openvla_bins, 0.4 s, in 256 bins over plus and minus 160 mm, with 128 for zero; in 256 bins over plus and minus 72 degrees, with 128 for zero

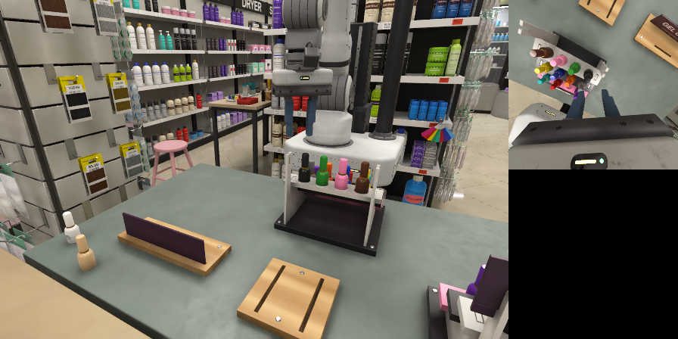R 95 -84 591, 2 92 38, -100 5 -8, 32. Base. Camera 366, -1 -93 -38

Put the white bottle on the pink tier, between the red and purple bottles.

97 137 130 128 122 126 73 128 128 128
